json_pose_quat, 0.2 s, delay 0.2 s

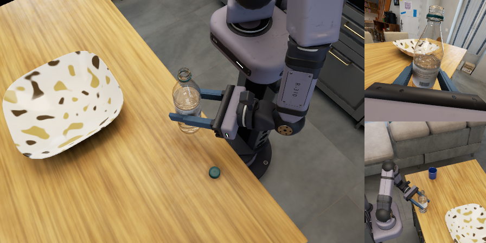R 362 91 106, 57 -78 -25, -81 -59 0, 69. Camera 524 436 706, -20 -44 -88, -84 54 -8
{"arm": {"position": [0.362, 0.091, 0.106], "rotation": [0.277, 0.705, -0.358, 0.546], "gripper": 0.069}}

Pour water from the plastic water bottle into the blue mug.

{"arm": {"position": [0.376, 0.120, 0.127], "rotation": [0.300, 0.750, -0.279, 0.519], "gripper": 0.059}}
